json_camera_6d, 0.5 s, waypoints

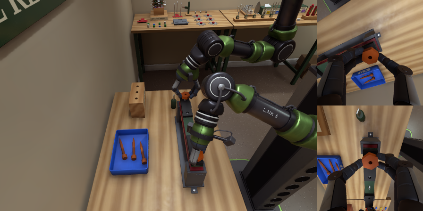R 117 -47 762, 3 72 69, 99 -12 8, 28, tips 0 -22 144, 12 22 146, -12 22 146. L 124 157 559, 4 72 70, -47 62 -62, 28, tips 0 23 145, 12 -22 146, -12 -22 146. Base. Camera 684, -3 -72 -69
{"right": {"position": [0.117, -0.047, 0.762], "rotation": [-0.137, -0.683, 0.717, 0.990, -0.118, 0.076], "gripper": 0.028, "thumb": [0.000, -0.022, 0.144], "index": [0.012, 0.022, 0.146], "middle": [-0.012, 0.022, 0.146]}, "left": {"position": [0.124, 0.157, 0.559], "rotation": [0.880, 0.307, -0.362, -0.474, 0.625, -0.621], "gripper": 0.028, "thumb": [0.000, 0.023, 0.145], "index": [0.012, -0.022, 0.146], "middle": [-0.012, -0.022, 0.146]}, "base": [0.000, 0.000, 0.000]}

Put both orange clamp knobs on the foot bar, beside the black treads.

{"right": {"position": [0.118, -0.044, 0.765], "rotation": [-0.137, -0.683, 0.717, 0.990, -0.118, 0.076], "gripper": 0.013, "thumb": [0.000, -0.005, 0.138], "index": [0.012, 0.005, 0.141], "middle": [-0.012, 0.006, 0.141]}, "left": {"position": [0.123, 0.157, 0.558], "rotation": [0.880, 0.308, -0.361, -0.474, 0.623, -0.622], "gripper": 0.012, "thumb": [0.000, 0.004, 0.138], "index": [0.012, -0.006, 0.140], "middle": [-0.012, -0.006, 0.140]}, "base": [0.000, 0.000, 0.001]}
